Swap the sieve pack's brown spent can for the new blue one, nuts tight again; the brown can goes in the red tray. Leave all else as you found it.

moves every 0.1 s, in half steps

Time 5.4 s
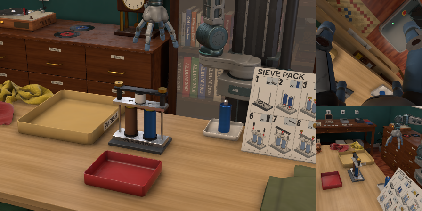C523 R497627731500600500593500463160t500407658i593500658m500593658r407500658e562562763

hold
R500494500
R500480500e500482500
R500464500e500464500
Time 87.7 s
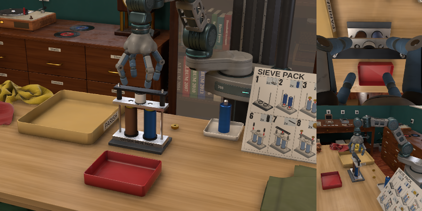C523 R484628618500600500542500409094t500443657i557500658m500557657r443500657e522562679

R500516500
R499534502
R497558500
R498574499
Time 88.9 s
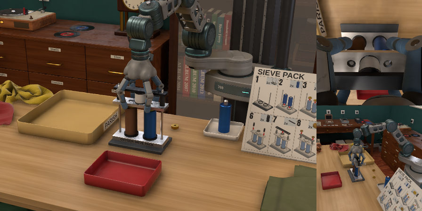C523 R484650618500600500542500409094t500443657i557500658m500557657r443500657e520567678

hold
hold
Rt500512500i488500500m500488500r512500500
hold
Rt500512500i488500500m500488500r512500500
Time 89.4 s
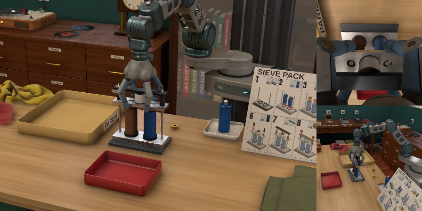C523 R484650618500600500542500409076t500453658i548500658m500548658r452500658e520567678

Rt500500499i499500500m500499500r501500500
Rt500511497i483500495m500483495r517500495
Rt500523492i465500487m500465487r535500487
Rt500532488i454500478m500453478r546500478
Rt500530489m500455479r544500479
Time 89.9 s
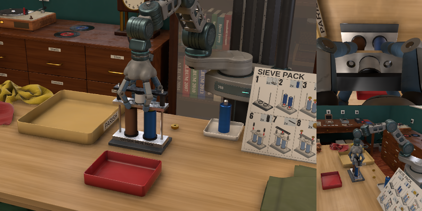C523 R484650617500600500542500409069t500456656i543500657m500544657r456500657e520567678

Rt500529489m500456479
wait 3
R502494501
R500492503499502502500
R502490501
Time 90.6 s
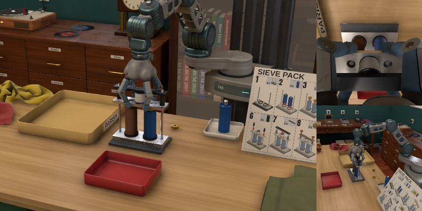C523 R484649618500600500541500409069t500456656i543500657m500544657r456500657e520566678

R503490500
R501490496
R498490496
R497490498
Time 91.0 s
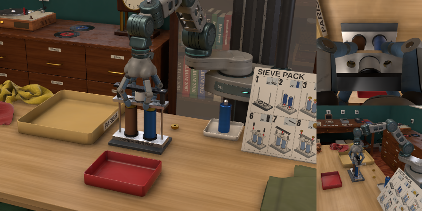C523 R484648617500600500542500409069t500456656i544500657m500544657r456500657e520566678

R496490502
R498486503
R502482501
R502478501
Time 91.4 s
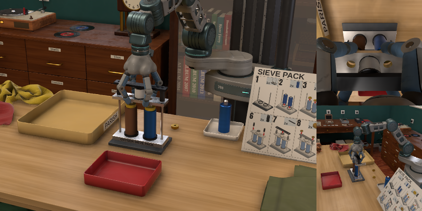C523 R484645618500600500541500409069t500456656i543500657m500544657r456500657e520565679

R501478498
R501470498
R500452500
R500440500
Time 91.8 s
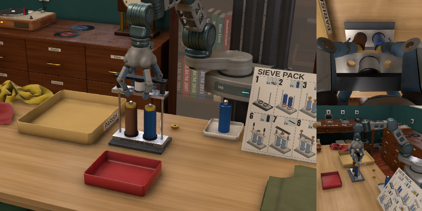C523 R484637617499600499542500409069t500456656i543500657m500544657r456500657e521564679

R500438500
R502450501
R500464500500500500500
R500478500
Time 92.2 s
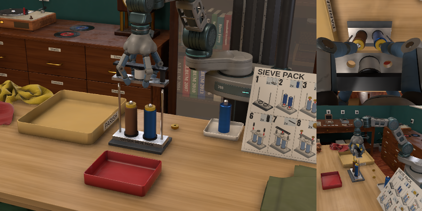C523 R484628617499600499542500409069t500456656i543500657m500544657r456500657e522562679

hold
hold
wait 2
R499496504
R498496510500502500500e505490506
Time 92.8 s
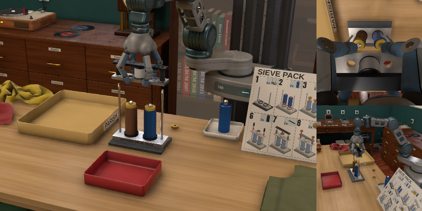C523 R484627618499600499541500409069t500456656i543500657m500544657r456500657e522562680

R498496520500504500500e512478511
R502498526500506500500e521470512
R506500533500506500500e531468515
R514502539500506500500e540470516
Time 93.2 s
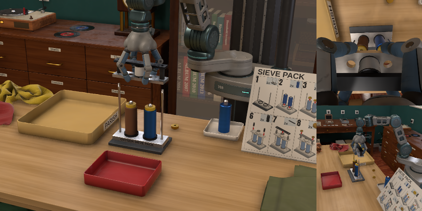C523 R484628624500600499538499407069t500456656i543500657m500544657r456500657e526556682

R522506542500506500500e547472516
R529508542500508500500e553476515
R531510539502506501500e552482512
R530510533502504501500t500528490e545488509
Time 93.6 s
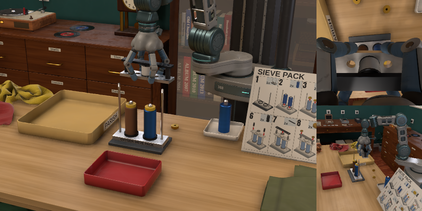C523 R490630633499600499533499406069t500456656i543500657m500544657r456500657e537551686

R524508524503504500500e533492506
R515504513e518496503
Re507498500
R500498500500500500500
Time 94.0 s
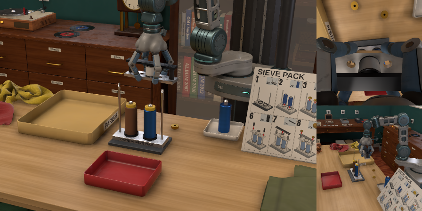C523 R493632635500600499532499405069t500456656i543500657m500544657r456500657e542550687

hold
hold
R502504504500502500500
R506514509500504500500
R509532519500506500500
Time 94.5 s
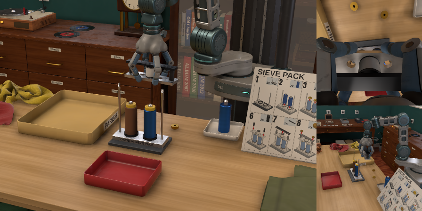C523 R494633636500600499530499405069t500456656i543500657m500544657r456500657e542550687

R512548525500508500500
R518566534500510500500
R520578541500512500500
R524588546500514500500
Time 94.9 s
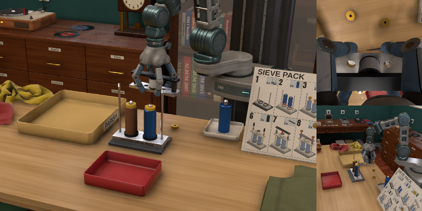C523 R497648643500600499523499403069t500456656i543500657m500544657r456500657e543550689

R526592547500516500500
R524590546500514500500
R522584545500514500500
R520570538500512500500
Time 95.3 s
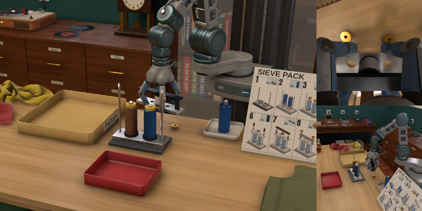C523 R502668653500600499512499401069t500456656i543500657m500544657r456500657e539550687

R515554530500510500500
R511534520500506500500
R506520512
hold
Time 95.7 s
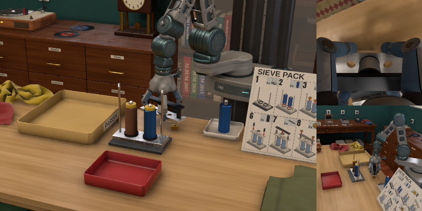C523 R505677658500600499507499400069t500456656i543500657m500544657r456500657e534552685

R502500501
hold
hold
R500508500
R502518501500502500500
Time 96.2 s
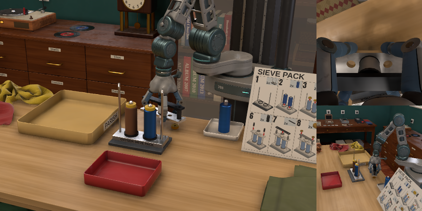C523 R505678658500600499508499400069t500456656i543500657m500544657r456500657e534552684

R502522501
R500522500
R500516500
R500510500
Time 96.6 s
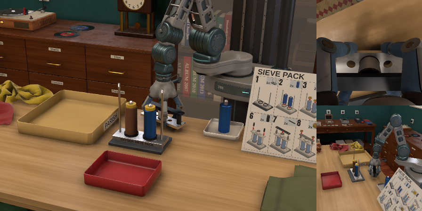C523 R505684658500600499507499400069t500456656i543500657m500544657r456500657e530554680

R500504500
R500500500
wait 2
R500502500t500514496i477500492m500476492r524500492
Rt500499500i501500500m500499500r501500500
R500500500503500500500t500498500i502500500m500502500r498500500
R500498500t500496500i504500500m500504500r496500500
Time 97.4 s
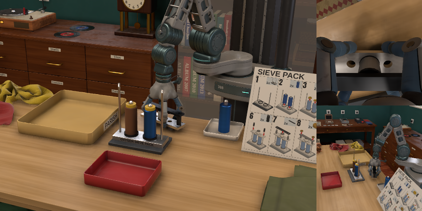C523 R505684658500600500507500400073t500454656i546500657m500546657r454500657e529554680

R500486500t500492500i508500500m500508500r492500500
R500468500t500491501i509500500m500509500r491500500
R500442500i508500500
R500422500500498500500t500498501i503500500m500503500r497500500
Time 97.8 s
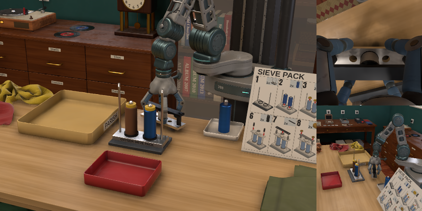C523 R505677658500600500507500400090t500445657i554500657m500554657r446500657e535552684

R498408499500496500500i501500501r500500501
R496398495500492500500
R487390484501486498500
R478386472501484498500
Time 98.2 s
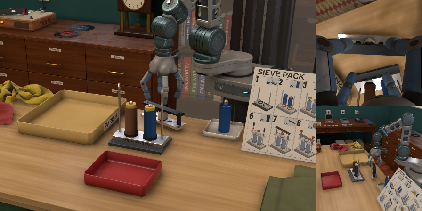C523 R504655656499600500513500401091t500445657i555500658m500555657r446500658e548549696

R463392455501482498500
R454402441501482498500
R444416427501482498500
R435428418500482500500
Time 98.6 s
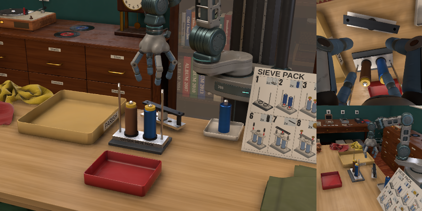C523 R494634644500600500526500403091t500445657i555500658m500555657r446500658e544549692

R431440410500482500500
R431452410498482499500
R437476419498484499500
R447502433499488502500
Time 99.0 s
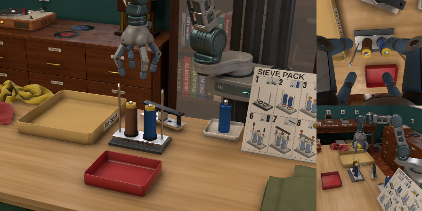C523 R480623626501600500538500407091t500445657i555500658m500555657r446500658e531555677

R467520457499492502500
R487528481499496502500
R496520495499498502500
hold
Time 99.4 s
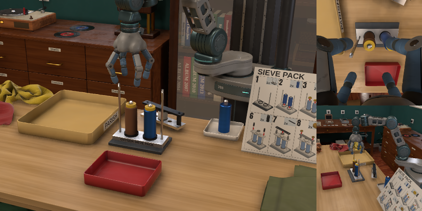C523 R476627621501600501541500409091t500445657i555500658m500555657r446500658e526558672

hold
hold
R497516500t500506501i494500500m500494501r506500500
R498536499t500512501i488500500m500488501r512500500
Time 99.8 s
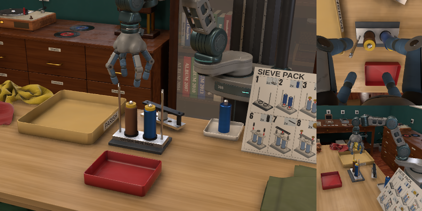C523 R476629621500600500542500409089t500446657i554500658m500554657r447500658e526558671

R500562500t500512500i488500500r512500500
R500578500t500512500i487500500m500488500r512500500
R500576500t500507500i494500500m500494500r506500500
R500564500t500504500i494500500m500494500r505500500
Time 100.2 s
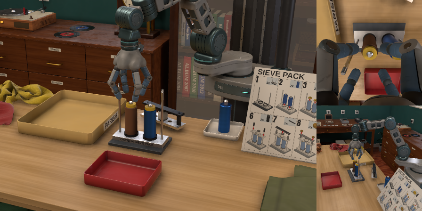C523 R475644620500600500542500409061t500461658i540500658m500541658r460500658e524560670

R502544501t500504499i495500499m500495499r506500499
R502526501t500500499i498500500m500497500r502500500
R500512500m500499500
Rt500499500r499500500
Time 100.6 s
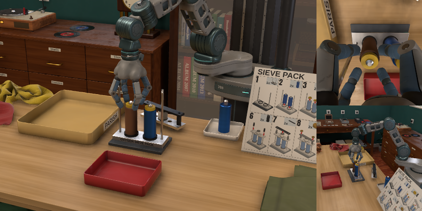C523 R476651621500600500542500409055t500463657i537500658m500537657r463500658e523561669

R500500500
hold
Rt500505500i493500500m500494500r506500500
Rt500511500i487500500m500488500r512500500
Rt500511500i487500500m500488500r512500500
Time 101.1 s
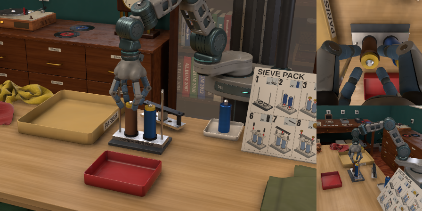C523 R476651621500600500542500409047t500467657i532500658m500533658r467500658e523561669

Rt500512500i487500500m500487500r512500500
Rt500502500i496500499m500496499r503500499
Rt500503498i492500496m500493496r507500496
Rt500506496i486500492m500487493r513500493
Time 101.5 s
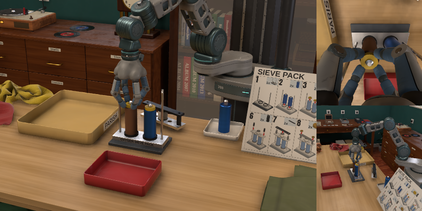C523 R476651621500600500542500409032t500474657i525500658m500526657r474500657e523561669

Rt500508496i484500492m500485493r515500493
Ri485500493m500486494
hold
R500498500
R500486500
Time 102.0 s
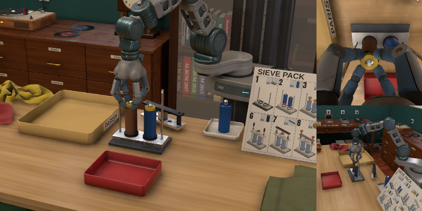C523 R476651621500600500542500409031t500475656i525500657m500525657r475500657e523561669

R500470500
R502452501
R507442505
R524442514
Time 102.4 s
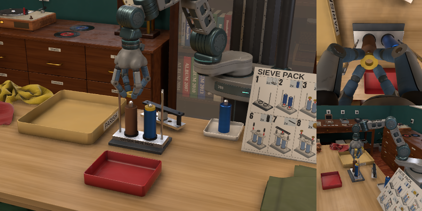C523 R477640621500600500542500409031t500475656i525500657m500525657r475500657e525559671

R548450529
R578474542
R600500548
R614514546
